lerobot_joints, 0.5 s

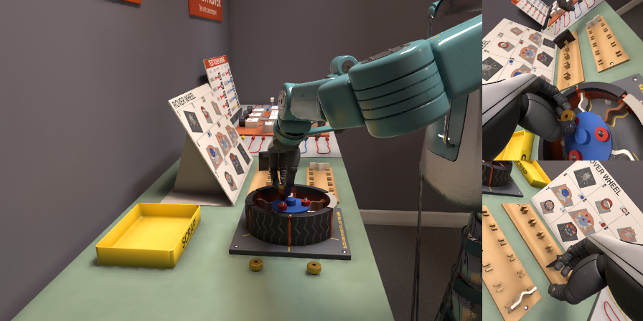R joints -12 47 19 125 57 -72 -5, 381 -374 108, 0 0 -100, 94 34 0, 24, tips 15 27 124, 24 66 125, 6 66 125. L joints 74 32 -92 102 63 -45 11, 449 26 81, 0 1 -100, -43 90 1, 16, tips 16 -31 124, 24 -63 125, 7 -62 125. Torso joints 341. Base. Camera 421 888 387, 13 -95 -27, -99 -13 -2
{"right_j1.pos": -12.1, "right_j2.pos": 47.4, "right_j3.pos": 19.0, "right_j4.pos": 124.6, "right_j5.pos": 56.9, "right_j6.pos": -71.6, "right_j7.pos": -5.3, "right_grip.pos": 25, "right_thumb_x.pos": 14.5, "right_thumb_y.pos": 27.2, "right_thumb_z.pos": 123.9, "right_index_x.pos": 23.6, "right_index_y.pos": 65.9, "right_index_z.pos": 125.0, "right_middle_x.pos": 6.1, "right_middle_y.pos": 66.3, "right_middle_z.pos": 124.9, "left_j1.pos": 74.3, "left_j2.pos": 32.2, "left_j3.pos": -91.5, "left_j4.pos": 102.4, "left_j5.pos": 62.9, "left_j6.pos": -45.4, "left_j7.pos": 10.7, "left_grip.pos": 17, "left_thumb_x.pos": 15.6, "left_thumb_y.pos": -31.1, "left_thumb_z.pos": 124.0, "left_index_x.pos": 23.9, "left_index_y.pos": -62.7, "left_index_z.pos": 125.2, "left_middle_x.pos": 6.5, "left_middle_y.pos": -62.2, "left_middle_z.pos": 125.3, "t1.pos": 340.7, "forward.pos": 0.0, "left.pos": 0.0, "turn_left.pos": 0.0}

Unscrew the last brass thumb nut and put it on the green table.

{"right_j1.pos": -12.0, "right_j2.pos": 47.5, "right_j3.pos": 19.0, "right_j4.pos": 124.6, "right_j5.pos": 56.9, "right_j6.pos": -71.7, "right_j7.pos": -5.3, "right_grip.pos": 25, "right_thumb_x.pos": 14.6, "right_thumb_y.pos": 27.0, "right_thumb_z.pos": 124.0, "right_index_x.pos": 23.6, "right_index_y.pos": 66.2, "right_index_z.pos": 125.0, "right_middle_x.pos": 6.1, "right_middle_y.pos": 66.2, "right_middle_z.pos": 124.8, "left_j1.pos": 61.7, "left_j2.pos": 21.5, "left_j3.pos": -82.8, "left_j4.pos": 110.0, "left_j5.pos": 22.0, "left_j6.pos": -87.6, "left_j7.pos": 78.8, "left_grip.pos": 2, "left_thumb_x.pos": 17.2, "left_thumb_y.pos": -49.5, "left_thumb_z.pos": 117.8, "left_index_x.pos": 22.1, "left_index_y.pos": -53.4, "left_index_z.pos": 122.4, "left_middle_x.pos": 6.0, "left_middle_y.pos": -52.7, "left_middle_z.pos": 121.2, "t1.pos": 340.6, "forward.pos": 0.0, "left.pos": 0.0, "turn_left.pos": 0.0}
